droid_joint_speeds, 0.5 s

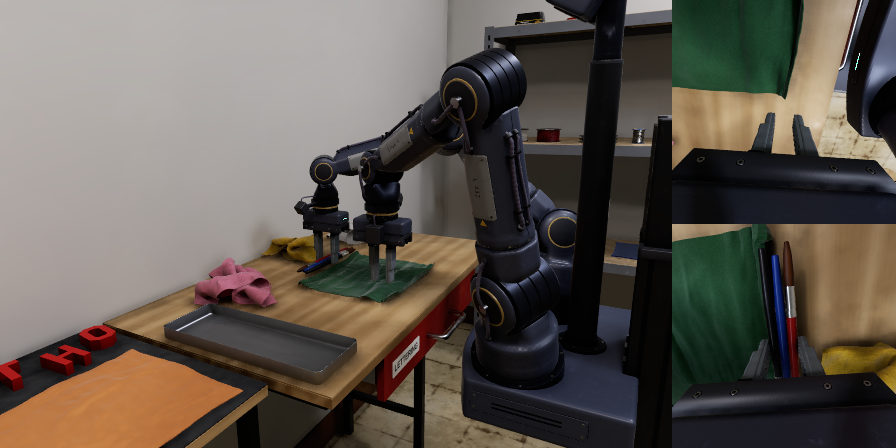R joints -26 53 0 61 -18 76 -56, 562 2 838, 0 0 -100, 100 -3 0, 35. L joints -30 7 -7 118 -20 64 -56, 334 142 872, 0 0 -100, -100 -2 0, 22. Torso joints 358. Base. Camera -106 1013 1219, 52 -82 -24, -85 -53 -3

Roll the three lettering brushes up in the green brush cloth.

[-0.09, -0.28, 0.01, 0.55, -0.02, -0.23, 0.14, 0.71, 0.00, 0.00, 0.00, 0.00, 0.00, 0.00, 0.00, 0.80, 0.000, 0.000, 0.000, 0.000]
